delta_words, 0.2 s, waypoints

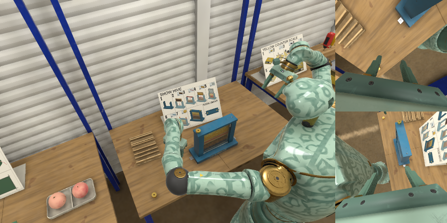R 444 694 805, -48 85 -22, -43 0 90, 74. L -41 925 630, 0 100 -1, 85 0 -53, 52. Base. Camera 1139, -7 70 71, 100 9 0

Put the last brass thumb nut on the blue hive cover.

R right 0 tipaway 0 L left 35 down 26 near 32 ccw 16 B500500500
